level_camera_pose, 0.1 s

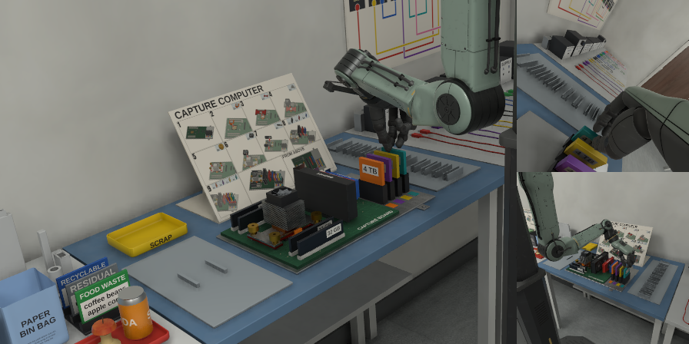R 269 560 1572, 7 100 5, 75 -8 65, 6, tips 20 40 149, 31 65 151, 8 66 150, -13 48 79. Base. Camera 1493, -4 36 93, 99 11 0
R567640643507600505575492565006t500500500i500500500m500500500r500500500 B500500500

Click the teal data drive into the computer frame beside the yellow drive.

R567640643507600505575492565000t500506500i500497500m500495500r500500501
